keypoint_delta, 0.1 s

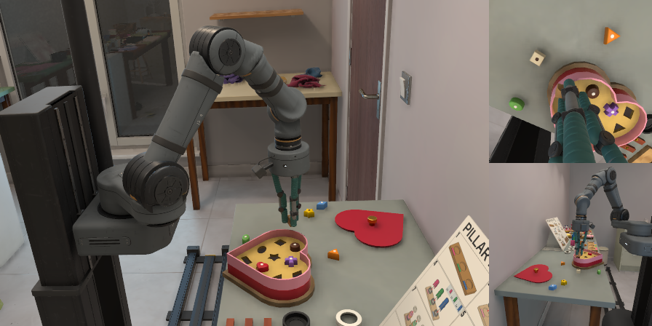R 85 591 1051, 2 100 1, 96 -1 -27, 18. Base. Camera 696, -2 38 92, 100 6 0

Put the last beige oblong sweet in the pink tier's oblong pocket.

R461492467498499495491500502 B500500500
